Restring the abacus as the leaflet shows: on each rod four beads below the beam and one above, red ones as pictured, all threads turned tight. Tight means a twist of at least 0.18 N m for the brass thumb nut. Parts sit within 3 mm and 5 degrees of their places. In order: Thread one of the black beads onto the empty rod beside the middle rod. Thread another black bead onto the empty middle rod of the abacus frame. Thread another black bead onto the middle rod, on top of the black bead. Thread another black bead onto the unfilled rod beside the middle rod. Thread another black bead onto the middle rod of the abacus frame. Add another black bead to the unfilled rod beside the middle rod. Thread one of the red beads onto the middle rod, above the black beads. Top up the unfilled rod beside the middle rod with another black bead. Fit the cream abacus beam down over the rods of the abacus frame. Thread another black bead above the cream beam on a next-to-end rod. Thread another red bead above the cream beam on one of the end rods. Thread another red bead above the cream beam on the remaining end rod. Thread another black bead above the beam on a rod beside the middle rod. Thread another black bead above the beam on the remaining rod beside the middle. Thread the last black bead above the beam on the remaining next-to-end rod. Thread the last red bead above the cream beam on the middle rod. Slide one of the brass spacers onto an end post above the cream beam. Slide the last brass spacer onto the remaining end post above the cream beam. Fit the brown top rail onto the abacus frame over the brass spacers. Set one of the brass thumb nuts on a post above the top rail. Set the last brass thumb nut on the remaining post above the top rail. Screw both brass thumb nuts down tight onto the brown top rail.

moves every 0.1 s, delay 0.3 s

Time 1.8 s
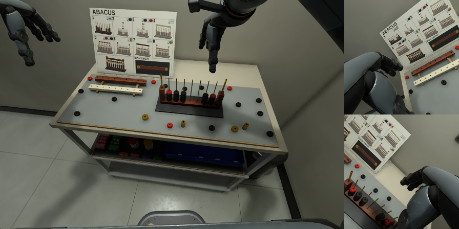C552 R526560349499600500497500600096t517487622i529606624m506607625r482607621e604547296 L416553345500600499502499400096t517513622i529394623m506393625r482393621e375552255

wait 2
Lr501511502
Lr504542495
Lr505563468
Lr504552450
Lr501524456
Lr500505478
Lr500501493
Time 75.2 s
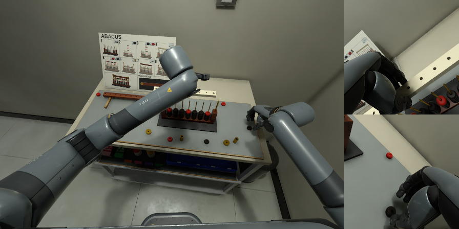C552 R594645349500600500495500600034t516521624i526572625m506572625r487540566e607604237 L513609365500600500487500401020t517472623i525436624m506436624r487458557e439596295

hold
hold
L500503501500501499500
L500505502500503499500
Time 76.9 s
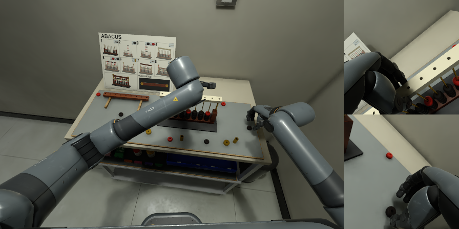C552 R594645349500600500495500600034t516521624i526572625m506572625r487540566e607604237 L517614362501600501483502401020t517472623i525436624m506436624r487458557e440598293

L500512500
L500514500
L500516500
L500516500
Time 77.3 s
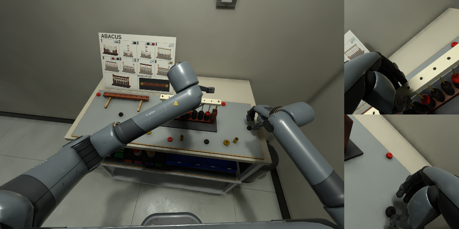C552 R594645349500600500495500600034t516521624i526572625m506572625r487540566e607604237 L517618363501600501483501401020t517472623i525436624m506436624r487458557e440599292

L499517500
L500515500
L500513499
L500509499e497501499
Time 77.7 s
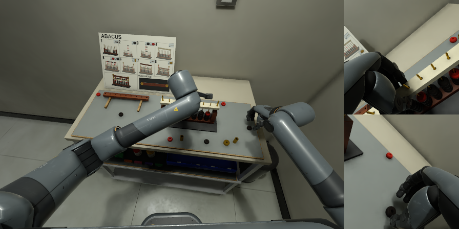C552 R594645349500600500495500600034t516521624i526572625m506572625r487540566e607604237 L517625363501600501483501401020t517472623i525436624m506436624r487458557e439601290

L500506500
hold
L500501500
hold
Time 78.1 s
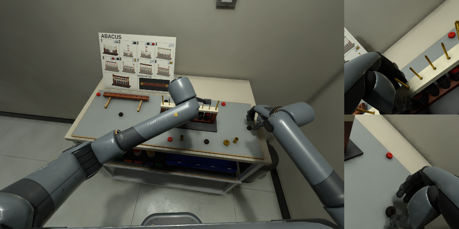C552 R594645349500600500495500600034t516521624i526572625m506572625r487540566e607604237 L517630362501600501483502401020t517472623i525436624m506436624r487458557e438603289

Lt502475492m500512496r500499499
R500501500t500504500i500497500m500496500 Lt502481494i499510497m500509497
R500507500t500507500i500495500m500494500 Lt500494499i500503499m500503499r500500499
R500514500m500494500 Lt500501500i500499500m500500499r500501501
R500518500t500506500i500495500m500494500 L500500500t500501500i500499500m500499500
R500518500t500505500i500495500m500494500 L500498500t500502500i500498500m500498500
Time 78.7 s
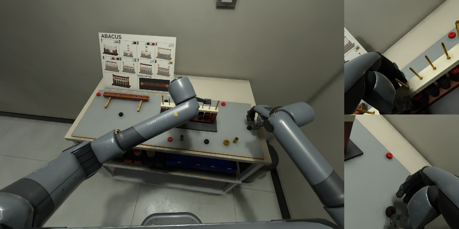C552 R594645349500600500495500600031t516523624i526571625m506570625r487540566e607604237 L517630363501600501483502401020t516473623i525435624m506436625r486457556e438602289

R500514499t500505500i500495500m500494500 L499489500t500502500i500498500m500498500
R500509499t500505499i500495500m500494499 L496479500t500505500i500495500m500494500r500500501
Rt500501499i500495500m500499499 L488472501500499500500t500504500r500501505
R500505499t501505498i500499499m500497498 L478471502t500502500r500501505
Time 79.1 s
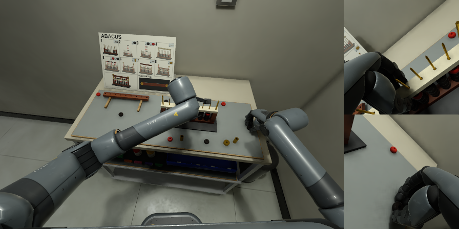C552 R594652349500600500495500600017t516530624i525564625m506563625r487540566e606605236 L517630362501600501483501401025t516475623i525433625m506434625r487458557e438602289

Rt501507498i500498499m500495498r500500498 L464475505500498500500r500501506
Rm500496499r500500497 L453482506i500499500r500501505
L448487507499498501500e468497493
Rr500500497 L448489508499497501500r500500502e468496492
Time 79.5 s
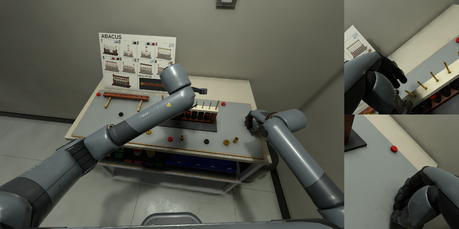C552 R594653349500600500495500600017t516529624i525563625m506562625r487540566e605606236 L510618363502600502484502401034t516479623i526429625m506428625r487459562e436601291

L448492509e470496490
L449495511499498500500
Rt501507499r500501499 L450499513499497500500
L450502514500497500500
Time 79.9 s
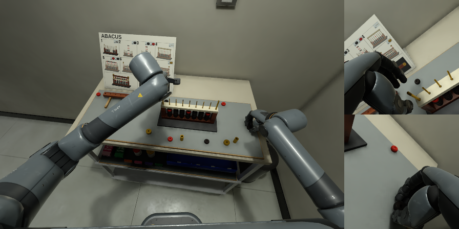C552 R594653349501600500495500600017t516530623i525563625m506562625r487540562e606606237 L488612366501600501488502401034t516479623i526428625m506428625r487460566e423599287

L451505515500498501500
L452508517500498501500
L453511519500497500500
L454514520500497500500
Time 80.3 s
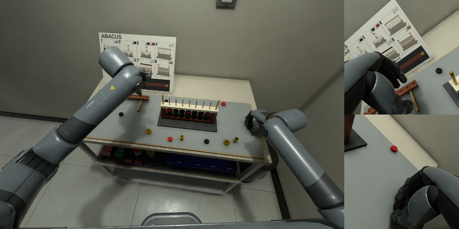C552 R594653349501600500495500600016t516530624i525563625m506562625r487541561e606606237 L466612372501600501491501400034t516479623i526428625m506428625r487460566e412598282

L454517521500497501500
R500503500 L455519523
R499495500 L455522524500498500500
R497484500 L457523525500497500500
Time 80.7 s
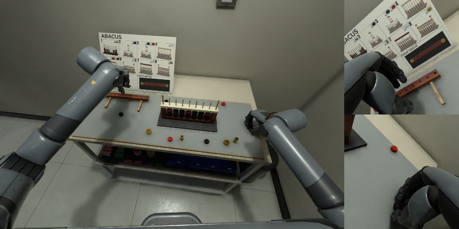C552 R594653349501600500495500600016t516530624i525563625m506562625r487541561e606606237 L445617380501600501495501400034t516479623i526428625m506428625r487460566e406596279

R490471502500501501500 L456523524
R481462503500502500500 L456523524500498501500
R473459504500503500500 L456523524501497501500
R467460506500503500500 L457524524501497500500
